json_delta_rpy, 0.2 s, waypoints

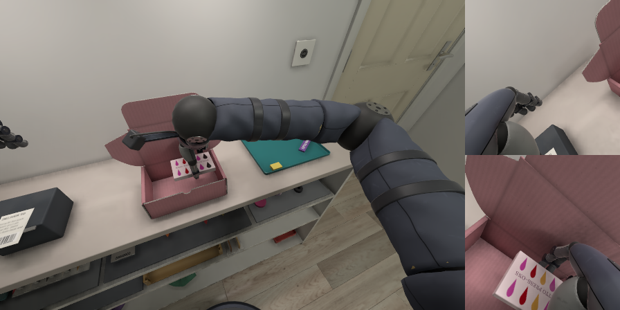R 476 76 927, 0 -1 -100, 95 30 0, 66, tips 15 7 124, 24 87 125, 7 88 125, -10 42 56, -22 41 51. L 365 368 1064, 0 0 -100, -98 -17 0, 96, tips 15 12 123, 21 -106 124, 4 -106 125, -13 -107 122, -28 -104 102. Base. Head -5 43. Camera 133 -7 1270, 73 -6 -68, -8 -100 0

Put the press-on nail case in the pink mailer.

{"right": {"position": {"x": 0.2, "y": 1.2, "z": -11.1}, "rotation": {"roll": 0.0, "pitch": 0.0, "yaw": 0.1}, "grip": 0.53, "thumb": {"thumb_x": 1.0, "thumb_y": 12.2, "thumb_z": -0.8}, "index": {"index_x": -1.1, "index_y": -6.0, "index_z": 0.1}, "middle": {"middle_x": -0.1, "middle_y": -5.8, "middle_z": -0.4}, "ring": {"ring_x": 0.4, "ring_y": -1.1, "ring_z": 0.9}, "little": {"little_x": 0.7, "little_y": -0.8, "little_z": 0.6}}, "left": {"position": {"x": -0.3, "y": -0.1, "z": -0.6}}, "base": {"forward": 0.2, "left": 0.0, "turn_left": 0.0}}
